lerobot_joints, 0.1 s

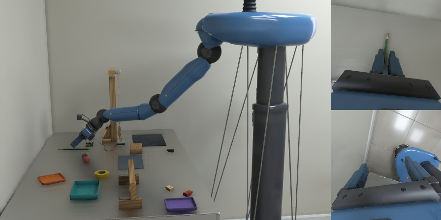R joints 47 -11 125 0 -111 -136, 273 -423 838, 3 -4 -100, -100 3 -4, 94. L joints 34 38 43 -22 -39 -149, 645 660 832, 44 58 -68, 80 -60 1, 16. Torso joints 664. Base. Camera -1338 1578 1430, 78 -60 -19, -61 -79 -1
{"right_j1.pos": 47.1, "right_j2.pos": -11.1, "right_j3.pos": 125.2, "right_j4.pos": 0.0, "right_j5.pos": -111.2, "right_j6.pos": -135.5, "right_grip.pos": 100, "left_j1.pos": 34.1, "left_j2.pos": 38.3, "left_j3.pos": 43.4, "left_j4.pos": -22.0, "left_j5.pos": -38.5, "left_j6.pos": -149.0, "left_grip.pos": 17, "t1.pos": 664.2, "forward.pos": 0.0, "left.pos": 0.0, "turn_left.pos": 0.0}

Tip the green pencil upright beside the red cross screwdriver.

{"right_j1.pos": 47.1, "right_j2.pos": -11.1, "right_j3.pos": 125.2, "right_j4.pos": 0.0, "right_j5.pos": -111.2, "right_j6.pos": -135.5, "right_grip.pos": 100, "left_j1.pos": 33.8, "left_j2.pos": 38.5, "left_j3.pos": 43.2, "left_j4.pos": -22.3, "left_j5.pos": -38.6, "left_j6.pos": -148.5, "left_grip.pos": 14, "t1.pos": 664.2, "forward.pos": 0.0, "left.pos": 0.1, "turn_left.pos": 0.0}
